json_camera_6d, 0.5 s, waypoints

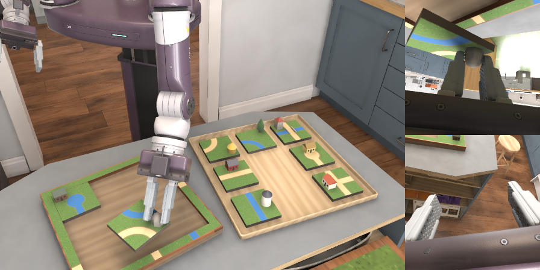R -509 -199 1040, 23 91 -36, -77 -6 -63, 94. L -89 157 733, -16 98 -11, 98 14 -17, 24. Base. Camera 688, 0 -79 -61
{"right": {"position": [-0.509, -0.199, 1.040], "rotation": [0.596, -0.419, -0.685, -0.771, -0.059, -0.634], "gripper": 0.094}, "left": {"position": [-0.089, 0.157, 0.733], "rotation": [0.156, 0.136, 0.978, 0.975, 0.137, -0.174], "gripper": 0.024}, "base": [0.000, 0.000, 0.000]}

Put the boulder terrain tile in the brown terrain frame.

{"right": {"position": [-0.508, -0.200, 1.040], "rotation": [0.600, -0.420, -0.681, -0.769, -0.065, -0.636], "gripper": 0.094}, "left": {"position": [-0.160, 0.201, 0.720], "rotation": [0.305, 0.172, 0.937, 0.899, 0.273, -0.343], "gripper": 0.000}, "base": [0.001, -0.001, -0.001]}
